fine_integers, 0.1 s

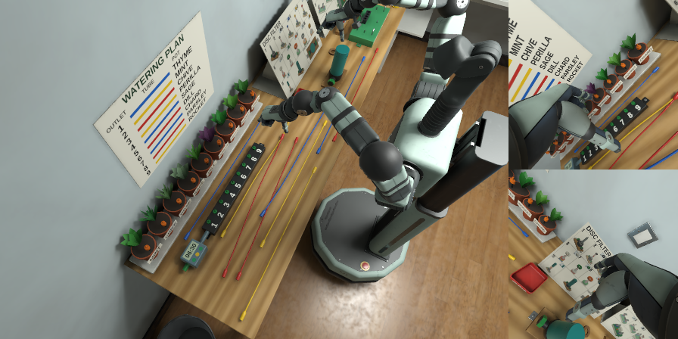R 483 -287 323, 0 0 -100, 100 0 0, 60, tips 13 -11 103, 13 88 104, 5 37 62, -8 34 55. L 504 169 284, 0 0 -100, -100 0 0, 61, tips 13 11 103, 13 -89 104, 5 -36 63, -9 -34 56. Base. Camera 255 766 1151, 23 -42 -88, -89 -46 -1
48291,-28690,32285,-22208,-22194,2,6014,1270,-1060,10321,1336,8774,10434,491,3654,6243,-850,3382,5527,50411,16904,28437,22213,-22209,-30,6061,1270,1062,10321,1284,-8878,10390,482,-3640,6291,-866,-3401,5579,0,0,0

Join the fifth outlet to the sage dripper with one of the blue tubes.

48352,-28764,32216,-22209,-22202,-2,6014,1251,-1032,10330,1376,8897,10428,475,3621,6288,-848,3383,5517,50511,16870,28379,22218,-22200,-17,6064,1259,1028,10332,1273,-8894,10415,481,-3639,6279,-864,-3401,5569,-39,130,1
